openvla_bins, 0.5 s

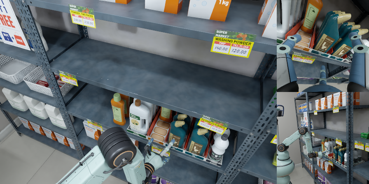R 134 294 1070, 54 -47 70, 84 38 -39, 141, tips 0 -71 146, 71 41 147, -71 41 147. Base. Camera 1071, 0 -72 -69

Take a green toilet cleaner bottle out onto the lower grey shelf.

177 140 120 109 125 139 252 128 128 128 128 128 128 128 128 128 128 128 128
